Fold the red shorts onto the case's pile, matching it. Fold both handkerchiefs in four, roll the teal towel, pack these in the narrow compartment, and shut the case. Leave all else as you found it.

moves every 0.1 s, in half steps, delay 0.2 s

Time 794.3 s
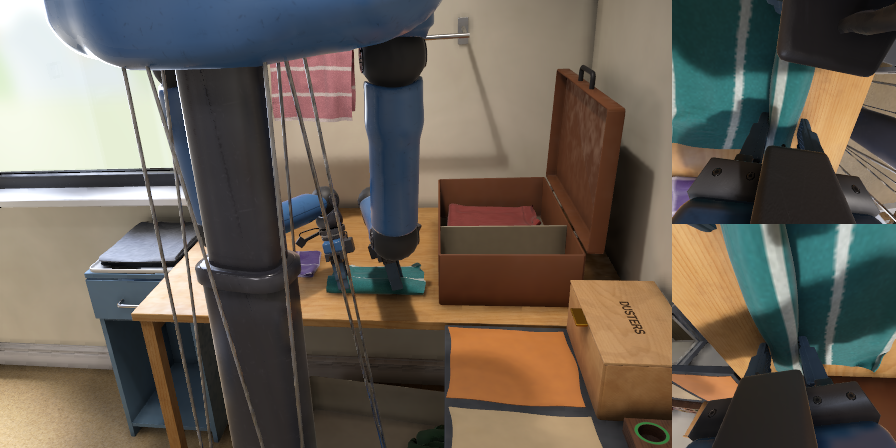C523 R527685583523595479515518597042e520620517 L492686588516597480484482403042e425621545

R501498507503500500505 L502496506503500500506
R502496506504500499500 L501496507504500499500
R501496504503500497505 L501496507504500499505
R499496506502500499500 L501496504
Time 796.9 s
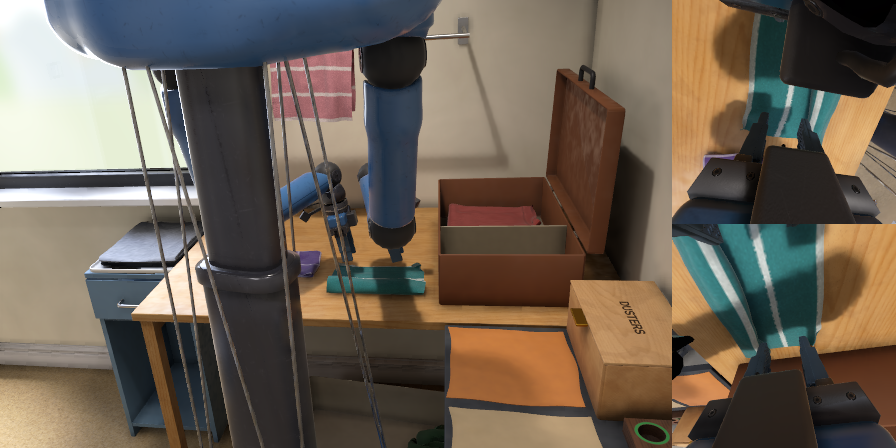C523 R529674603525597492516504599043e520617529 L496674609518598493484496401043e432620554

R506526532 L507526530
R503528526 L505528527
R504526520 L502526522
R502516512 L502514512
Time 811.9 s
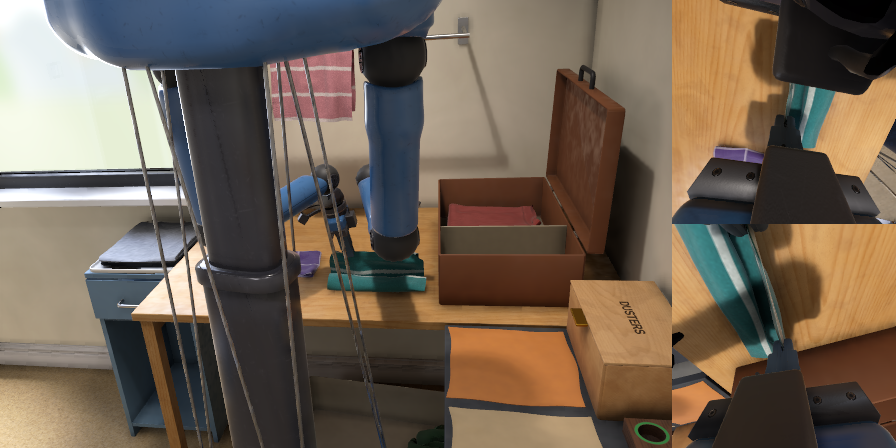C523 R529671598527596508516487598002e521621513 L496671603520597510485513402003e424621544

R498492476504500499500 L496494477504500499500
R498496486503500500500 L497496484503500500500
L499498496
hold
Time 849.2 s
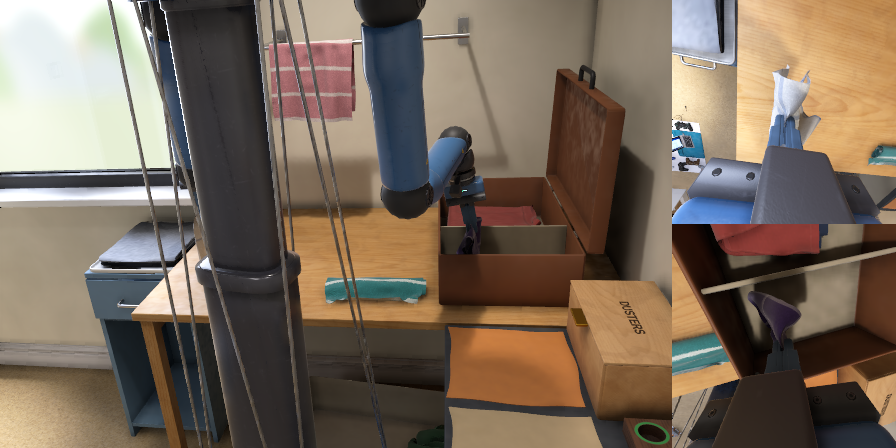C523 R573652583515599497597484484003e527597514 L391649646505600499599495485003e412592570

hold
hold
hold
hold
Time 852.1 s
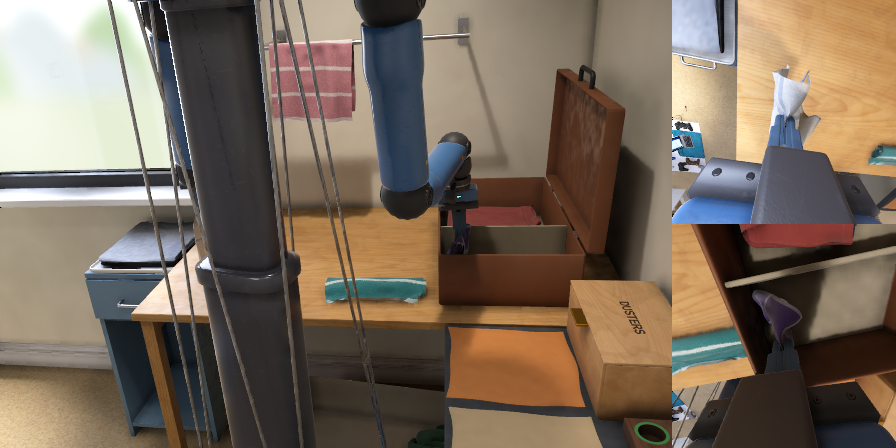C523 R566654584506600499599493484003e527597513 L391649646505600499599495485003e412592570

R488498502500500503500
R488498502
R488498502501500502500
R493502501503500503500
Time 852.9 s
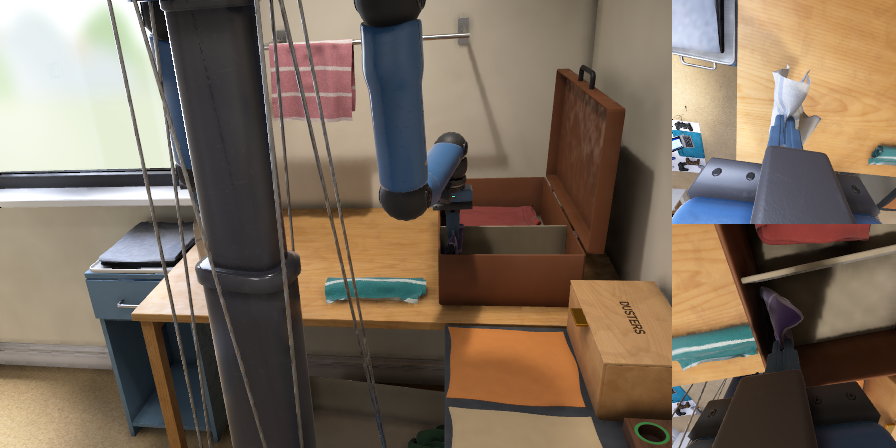C523 R563654584502600500599498484003e527597513 L391649646505600499599495485003e412592570

R509506498500500503500
R507506499
R506508498501500502500
R506506498501500502500
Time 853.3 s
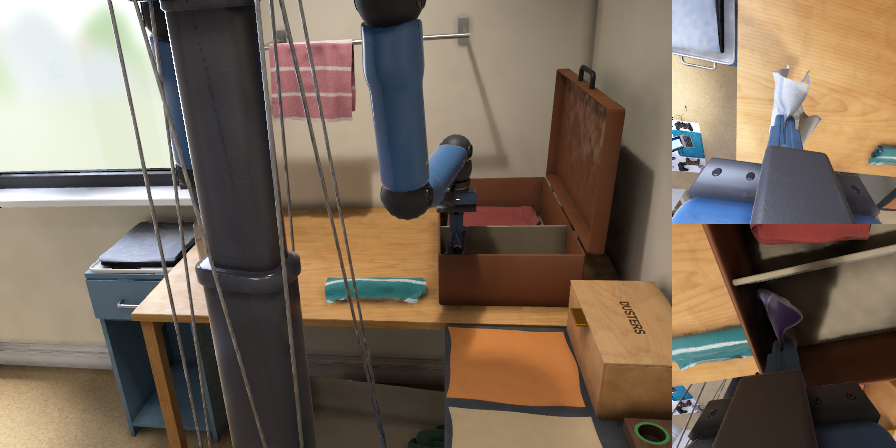C523 R565656584500600500599500484003e527597514 L391649646505600499599495485003e412592570

R509506498500500503500
R509506498
R507508499501500502500
R507508499501500502500
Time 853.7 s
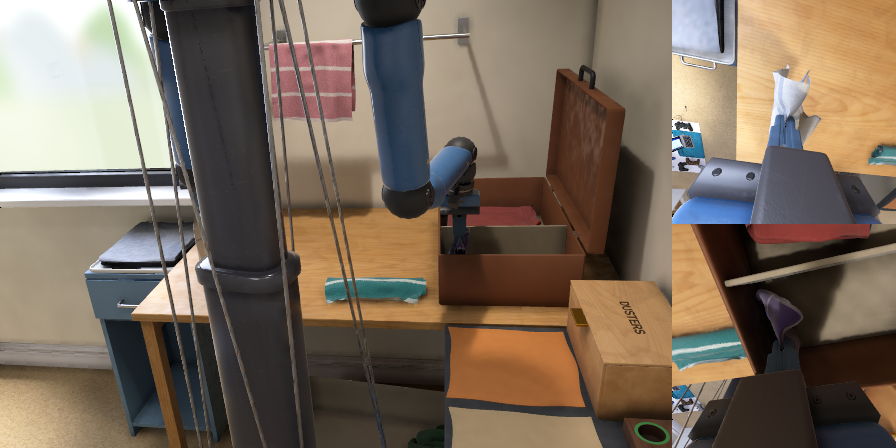C523 R566657584499600500599501484003e528596514 L391649646505600499599495485003e412592570

R509506498500500503500
R509506498
R507506499501500502500
R507506499501500502500
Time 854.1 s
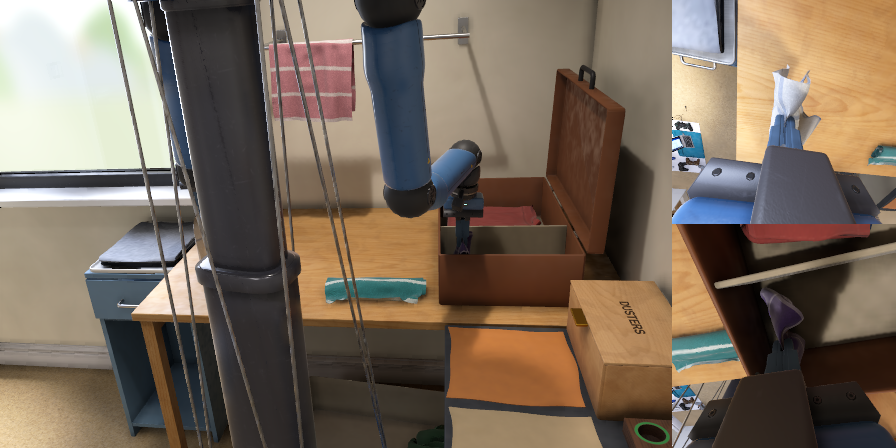C523 R568659584497600500599503484003e529596515 L391649646505600499599495485003e412592570

R509506498500500503500
R509506498
R507506496501500502500
R509506498501500502500
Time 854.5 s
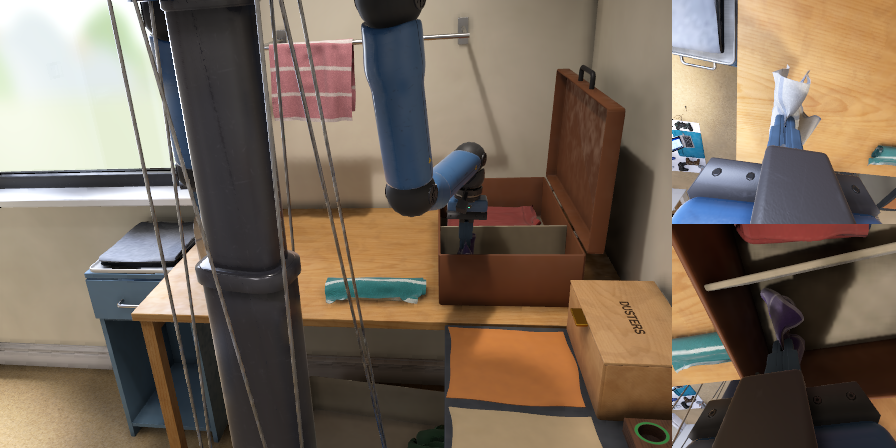C523 R570661583496600500599504484003e530596516 L391649646505600499599495485003e412592570

R509506498
R509506498500500503500
R509506498
R507506499
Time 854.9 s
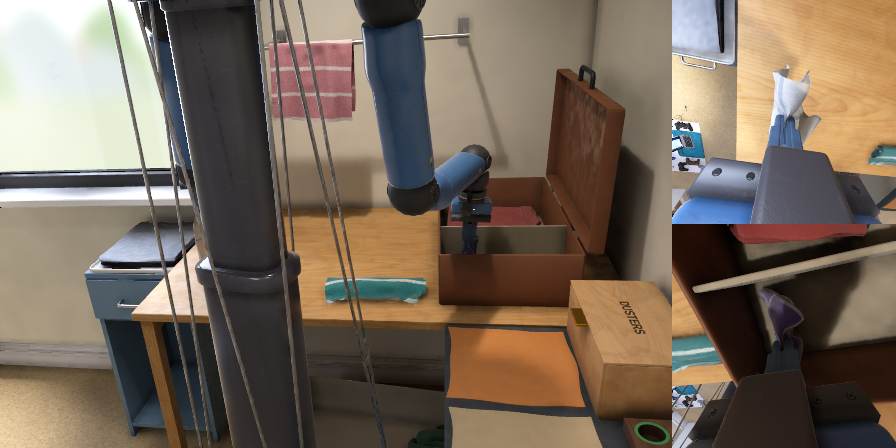C523 R572662583494600501599506484003e531596516 L391649646505600499599495485003e412592570

R507506499501500502500
R509506498
R509504498501500502500
R509506498
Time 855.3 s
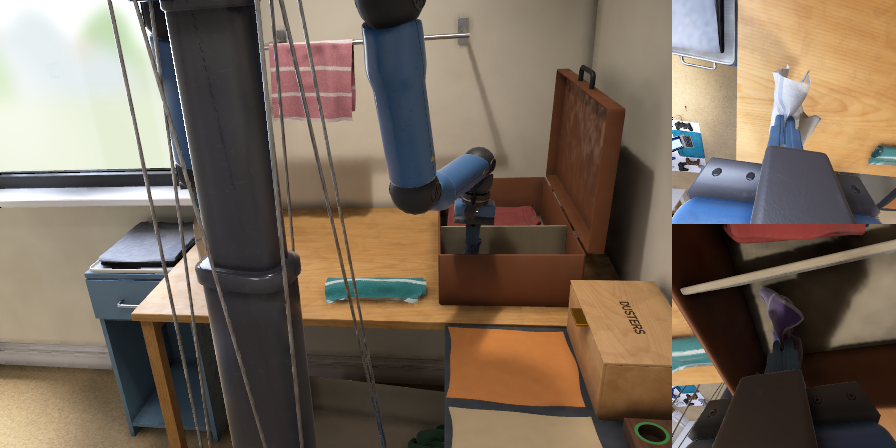C523 R574664583493600501599507484003e532596517 L391649646505600499599495485003e412592570

R509506498500500503500
R509506498
R509506498
R509506498501500502500
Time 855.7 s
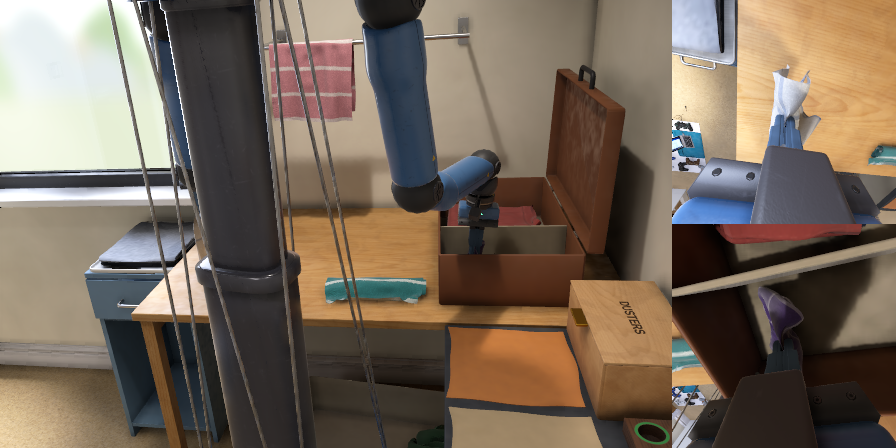C523 R575665582491600502598509485003e533595518 L391649646505600499599495485003e412592570

R509504498
R509504498500500503500
R509506498
R509506498
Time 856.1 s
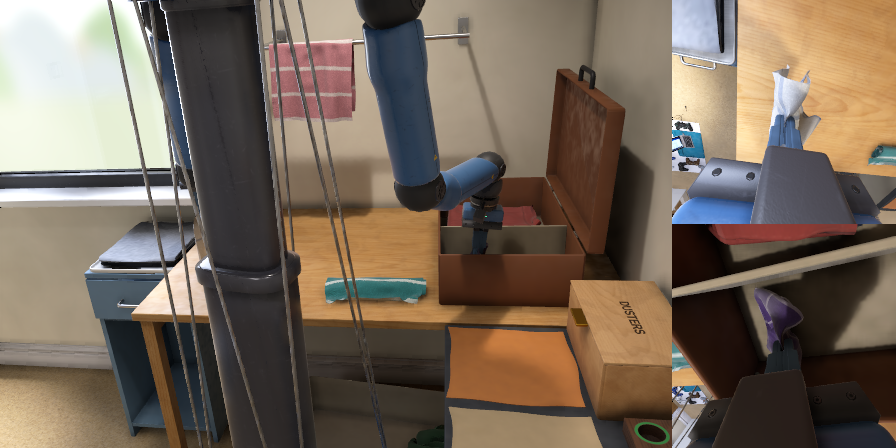C523 R577666582490600502598510485003e535595519 L391649646505600499599495485003e412592570

R507506499
R507506499501500502500
R509506498
R509506498500500503500
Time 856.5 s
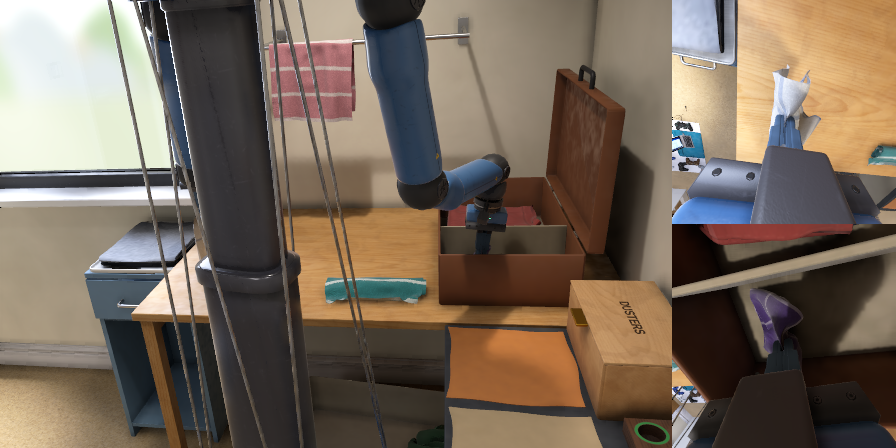C523 R579668582489599502598511484003e536595520 L391649646505600499599495485003e412592570

R509506498
R509506498
R509506498
R509506498501498502500
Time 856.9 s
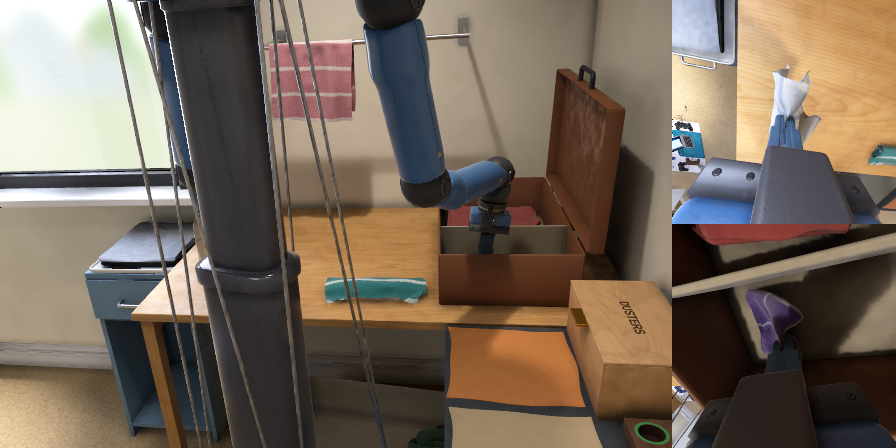C523 R581670581488599502598512484003e538594521 L391649646505600499599495485003e412592570

R509506498
R507506499500500503500
R507506499
R509506498
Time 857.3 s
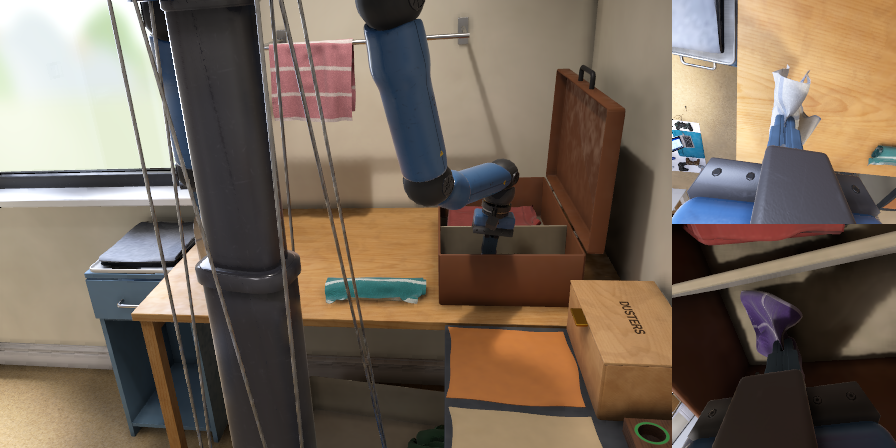C523 R583671581487599502598513485003e539594522 L391649646505600499599495485003e412592570

R509506498
R509506498501500502500
R509506498
R509506498
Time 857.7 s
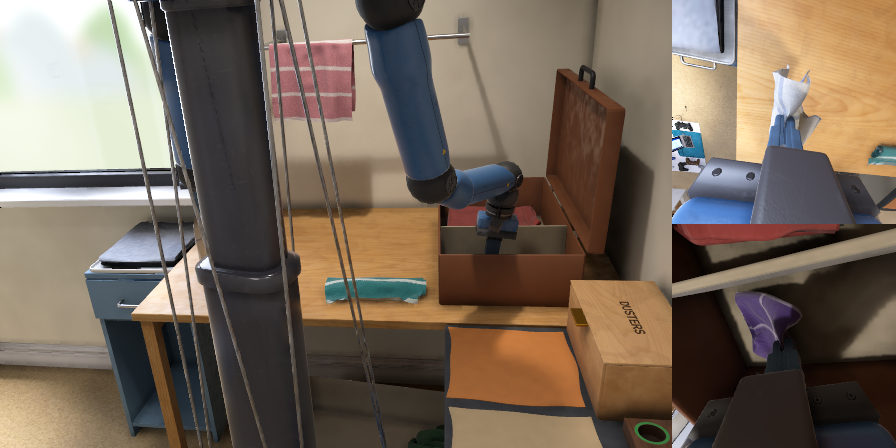C523 R585673581486599502598514485003e541593523 L391649646505600499599495485003e412592570

R507506499500500503500
R507506499
R509506498
R509506498
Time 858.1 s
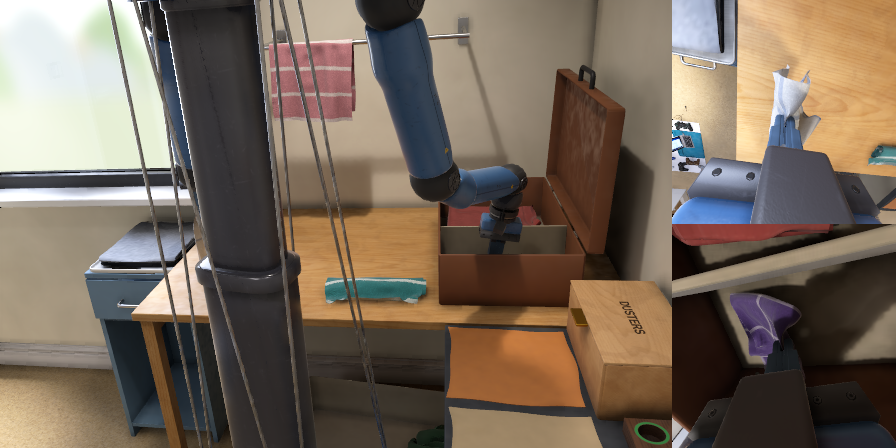C523 R587674581484599502598516485003e543592525 L391649646505600499599495485003e412592570

R509506498
R509506498501500502500
R509506498
R509506498
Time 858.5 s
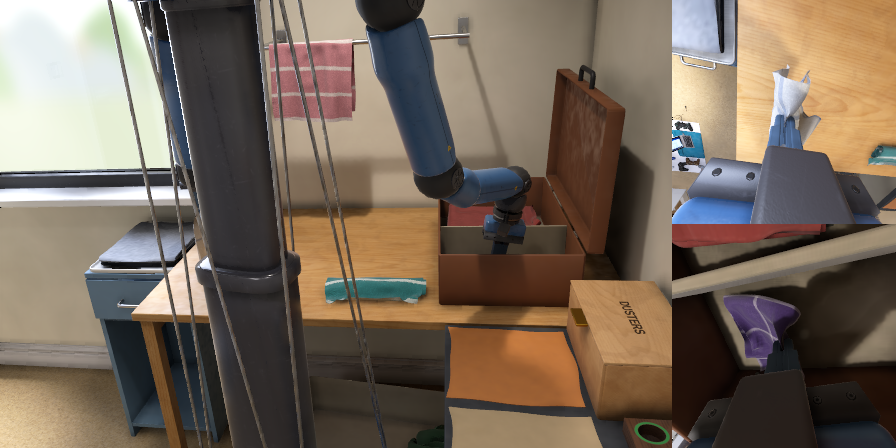C523 R589676580484599502598516485003e545591526 L391649646505600499599495485003e412592570

R509506498
R509506498
R509506498500500503500
R509506498
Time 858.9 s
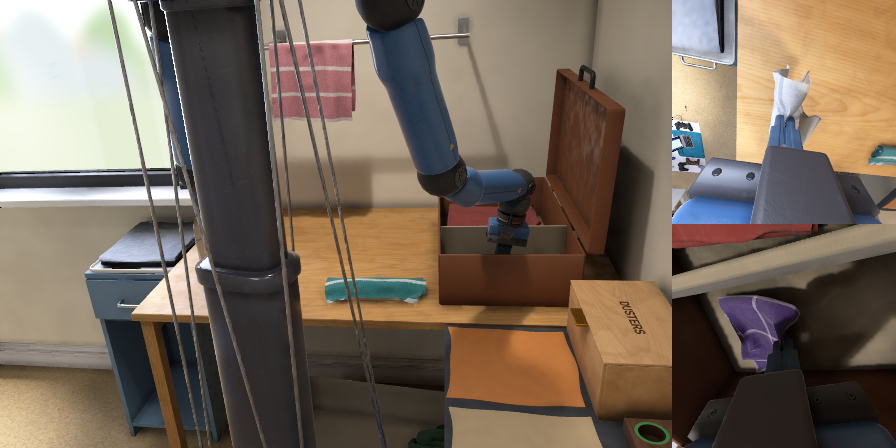C523 R591677580483599503597517485003e547591527 L391649646505600499599495485003e412592570

R507504499
hold
R500500500
hold
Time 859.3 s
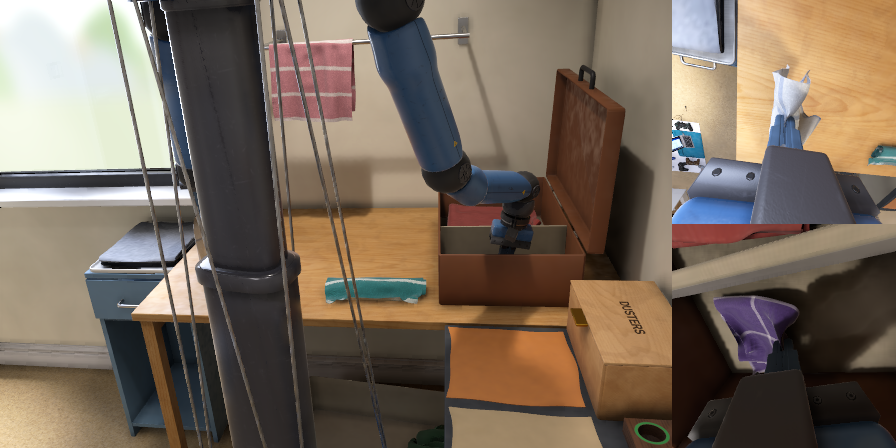C523 R592678580482598503597518485003e549590528 L391649646505600499599495485003e412592570

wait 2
R499500498500498500500
R496502498500494500500
R493502498500490500500
R492500499500490500500
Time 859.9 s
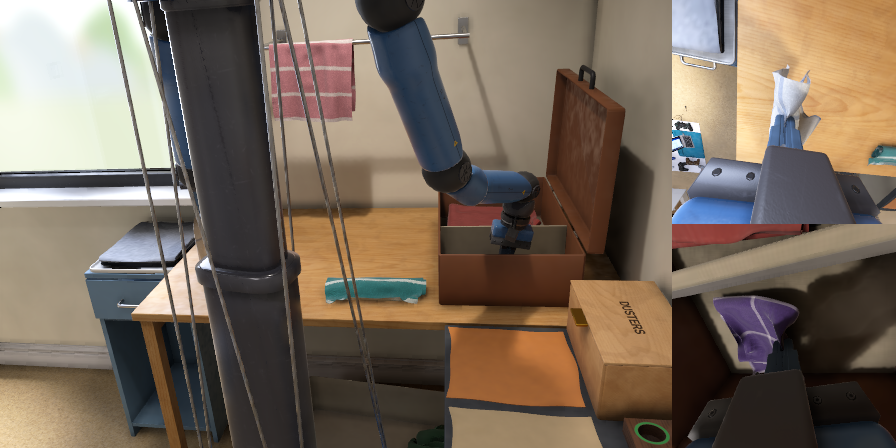C523 R592679580482598503597518486003e548590528 L391649646505600499599495485003e412592570

R492500499500492500500
R492502499500492500500
R493502498499492498500
R493500498499492498500
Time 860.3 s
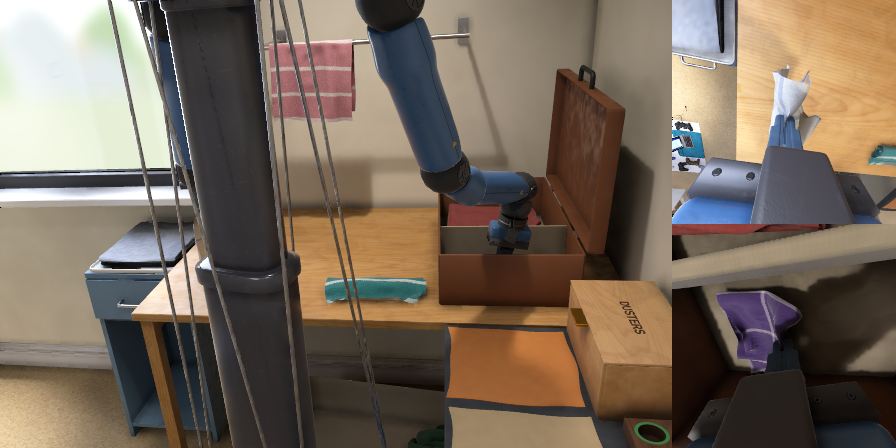C523 R590679579482598501598518493003e547590527 L391649646505600499599495485003e412592570

R496500498500494500500
hold
hold
hold
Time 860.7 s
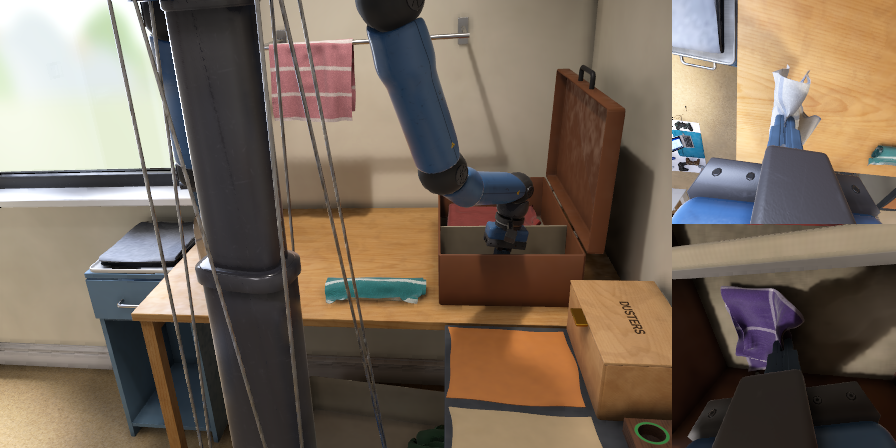C523 R589679579483599500598517498003e547590527 L391649646505600499599495485003e412592570

hold
R504500499500504500500
R506500498500506500500
R507500496500508500500
R509500498501508502500
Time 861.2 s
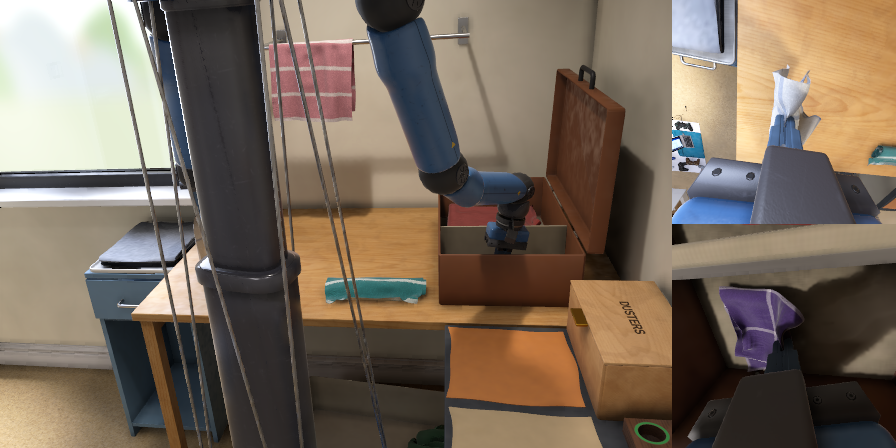C523 R590679579483599500598517495003e547590527 L391649646505600499599495485003e412592570

R509500498501508502500
R507500496500508500500
R507500496500508500500
R507500496502506499500
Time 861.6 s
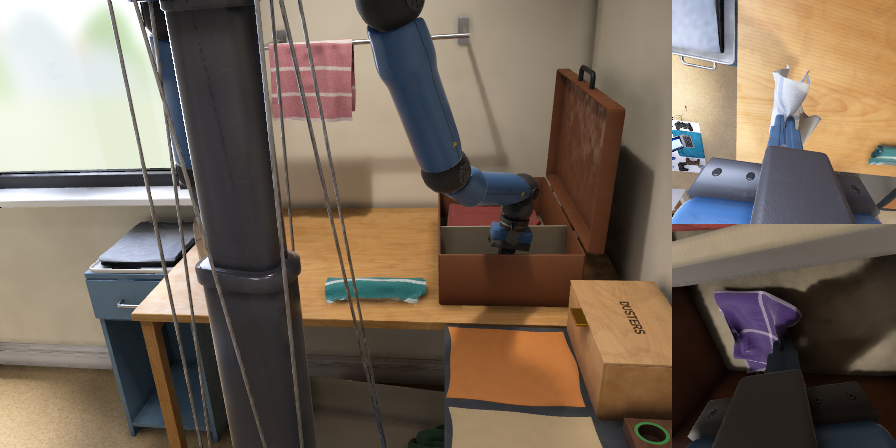C523 R592680578482598502598518489003e548590527 L391649646505600499599495485003e412592570

hold
hold
hold
hold
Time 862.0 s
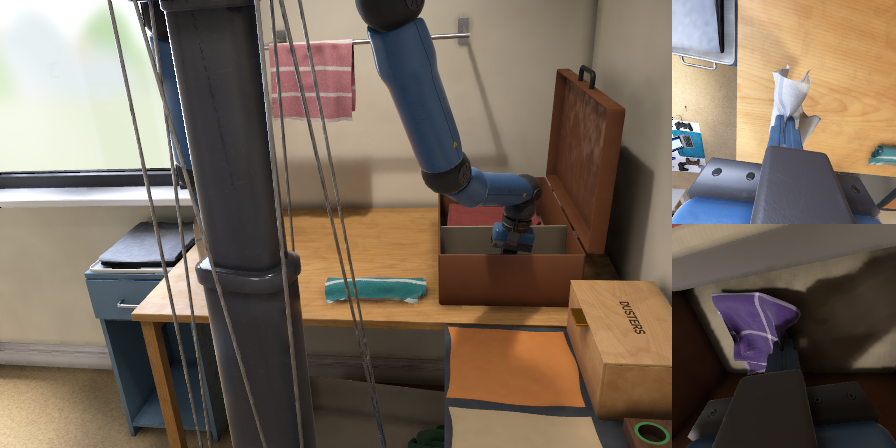C523 R593680578483598503598517487003e548590527 L391649646505600499599495485003e412592570

R503500500498500501505
R504500499497502500510
hold
R502500499500500500512
R504498499
